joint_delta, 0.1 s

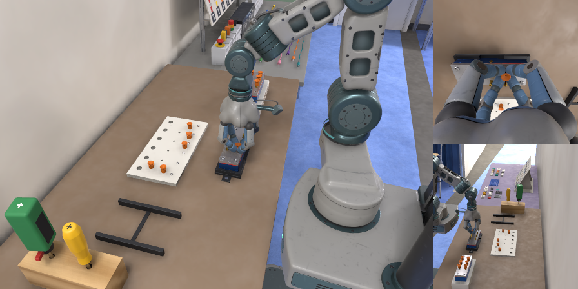R joints 82 -88 0 134 0 46 -43, 349 -136 71, 0 0 -100, 66 75 0, 10, tips 0 -14 156, 14 0 156, 0 15 157, -14 0 156. Torso joints 582. Base. Camera 164 562 654, 26 -73 -63, -94 -33 -1

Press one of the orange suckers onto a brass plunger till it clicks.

R500500498499501503500490t500504499i494500497m500495497r506500497
